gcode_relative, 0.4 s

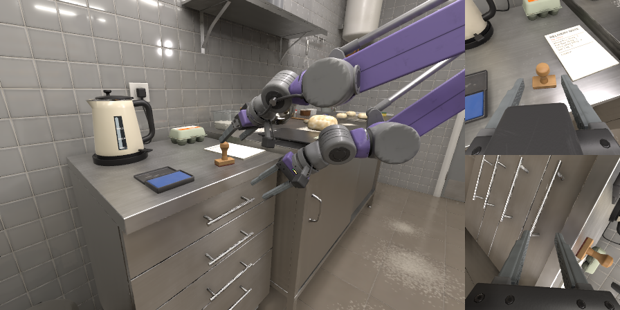R 637 160 839, 74 15 -65, 59 31 74, 41. L 747 163 972, 80 -20 -57, -24 -97 0, 62. Camera 302 621 1110, 67 -69 -29, -72 -70 0

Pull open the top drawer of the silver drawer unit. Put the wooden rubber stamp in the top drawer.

T1 G91 G1 X13.4 Y36.1 Z-38.4 A7.7 B-6.5 C-13.2 S37.0
T2 G91 G1 X0.2 Y-0.5 Z-0.5
